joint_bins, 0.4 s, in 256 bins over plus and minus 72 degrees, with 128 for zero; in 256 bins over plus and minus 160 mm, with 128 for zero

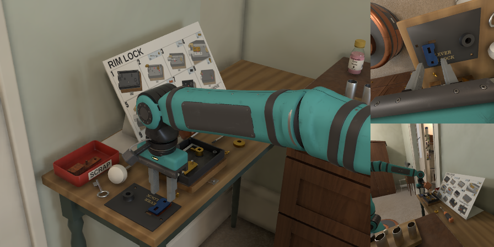R joints -20 0 108 0 72 80, 613 197 43, 0 0 -100, 87 49 0, 38. Base. Camera -201 497 725, 79 -35 -50, -40 -92 1

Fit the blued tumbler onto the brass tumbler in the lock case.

128 128 129 128 126 128 88 128 128 128
